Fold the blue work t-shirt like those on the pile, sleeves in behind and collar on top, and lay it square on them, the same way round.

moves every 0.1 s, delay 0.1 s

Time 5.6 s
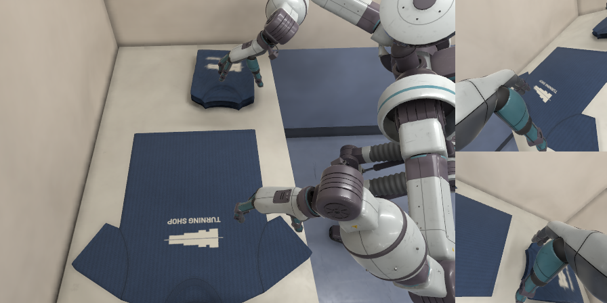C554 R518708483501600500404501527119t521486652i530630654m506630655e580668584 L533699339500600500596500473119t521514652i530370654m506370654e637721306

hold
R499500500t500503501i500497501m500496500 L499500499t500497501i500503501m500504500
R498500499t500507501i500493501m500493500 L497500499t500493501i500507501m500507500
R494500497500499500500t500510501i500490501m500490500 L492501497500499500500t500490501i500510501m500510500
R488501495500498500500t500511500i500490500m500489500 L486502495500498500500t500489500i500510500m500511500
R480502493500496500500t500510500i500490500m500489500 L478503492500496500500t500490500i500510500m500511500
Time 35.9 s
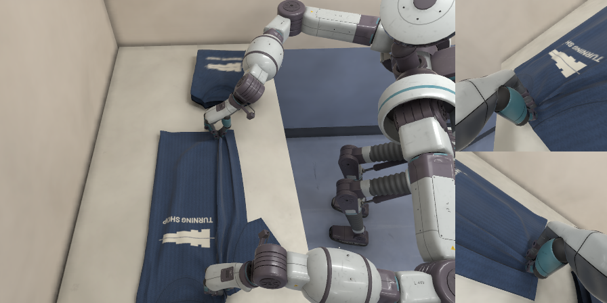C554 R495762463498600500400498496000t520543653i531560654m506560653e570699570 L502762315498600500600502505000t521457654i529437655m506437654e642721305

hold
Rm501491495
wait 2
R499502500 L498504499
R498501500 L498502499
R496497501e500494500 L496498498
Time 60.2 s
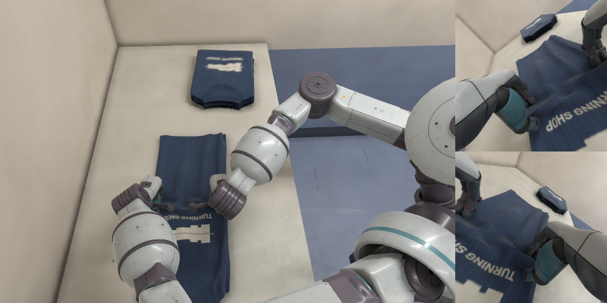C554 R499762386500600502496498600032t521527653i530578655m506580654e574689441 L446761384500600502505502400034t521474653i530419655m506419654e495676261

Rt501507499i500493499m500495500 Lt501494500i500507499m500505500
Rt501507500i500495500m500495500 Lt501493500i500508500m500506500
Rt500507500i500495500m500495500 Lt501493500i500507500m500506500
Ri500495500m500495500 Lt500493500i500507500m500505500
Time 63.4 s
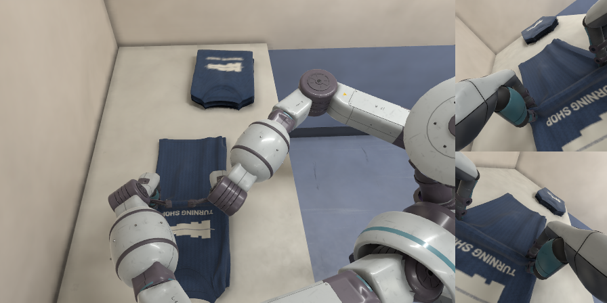C554 R499755386500600501495499600002t519541653i530563655m506565655e575687442 L445755384500600501505501400001t519460654i529439654m505438654e495675260

R501471500498500500500e504482504 L499471500498500500500
R501470500e504481503 L500470500
R501469501498500499500e504469499 L500468501498500500500
R501469501498500499500e505466499 L499469501497500500500
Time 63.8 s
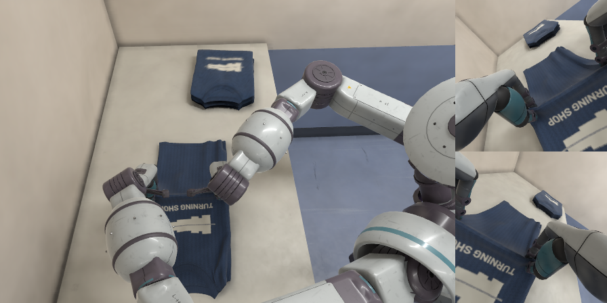C554 R500743386500600499495501600002t519541653i531562655m506565655e576680443 L445743383500600499505499400001t519460654i529439654m505438654e496671260

R500469501498500499500e507469500 L499469501497500500500
R500470501497500499500e507467498 L500471500497500499500
R500469501497500500500e509468500 L499469501497500499500
R501469500497500500500e509476502 L500469501497500500500
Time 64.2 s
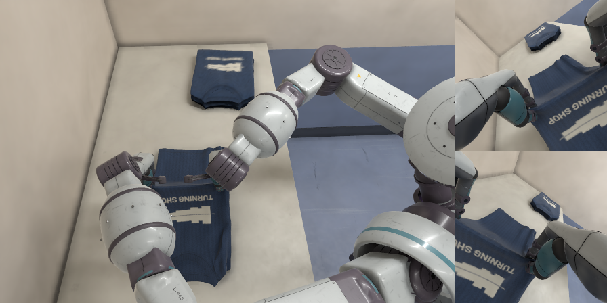C554 R500729387501600496496504600002t519541653i531562655m506564655e579665442 L445729384500600495505495400001t519460654i529439654m505438654e497666261

R501470500497499500500e509473499 L500470501497500500500
R500469501497500500500t506536486e510469497 L499469501497500500500
R500469501497500500500e508477498 L499469500497500500500
R500469501497500499500e507486501 L500469501497500500500
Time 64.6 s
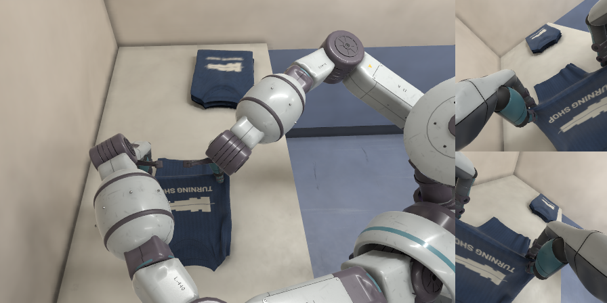C554 R500716386500600491495509600002t519541653i531562655m506564655e583653442 L444716384500600491505491401001t520460654i529439654m505438654e497660264

R500470501497500499500e506487500 L500470501497500499500
R500470501497500500500e509476496 L500469501497500499500
R500470500e511472494 L500469501497500500500
R500468500498500500500e510477495 L500469500497500500500
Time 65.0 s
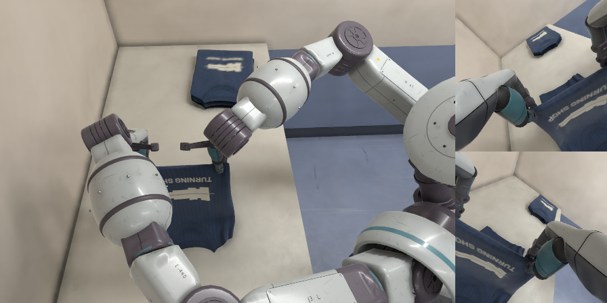C554 R500705387501599488495513599002t519541653i531562655m506564655e586646441 L445705384501599488505488401001t520460654i529439654m505438654e498654267

R500469501497500500500e507484497 L500469501497500500500
R500469502497500500500 L499470502497500500500
R500469502497500500500 L500470502
R500470502497500500500e506487497 L500470501497500500500
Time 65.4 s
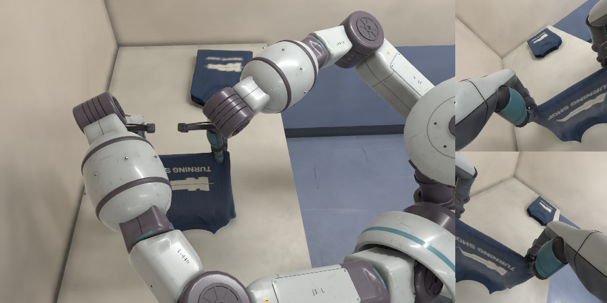C554 R500690387501599484495516599002t519541653i530562655m506564655e589637439 L445690384501599484505484401001t520460654i529439654m505438654e499648271

R500469501e511477492 L500469501497500500500
R500469501498500500500e512475490 L501468502497500500500
R501470501497500500500e509482493 L500470501497500500500
R500472502497500500500 L500472502497500500500
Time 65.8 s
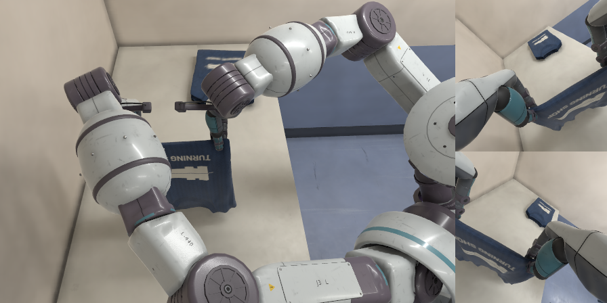C554 R500679387501598481495519598002t519541653i530562655m506564655e593629436 L445679384501598481505481402001t520460654i529439654m505438654e500642276

R499475503 L499475502
R500478502498500500500 L499478502498500500500t506462485
R500482500 L499482501498500500500
R500487500499500500500 L501487501
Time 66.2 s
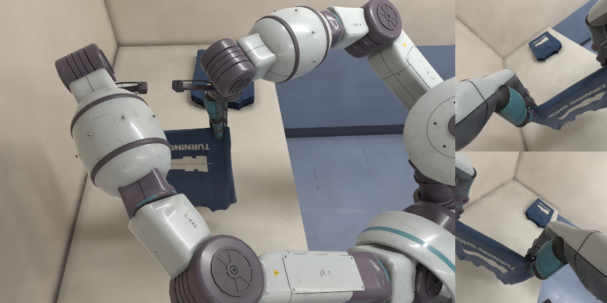C554 R500667388501597477496523597002t519541653i530562655m506564655e595626435 L444667385501597477505477403001t520460654i529439654m505438654e502637281

R500491501 L500491500499500500500
R500494500 L500494500
R500497500
L500499500
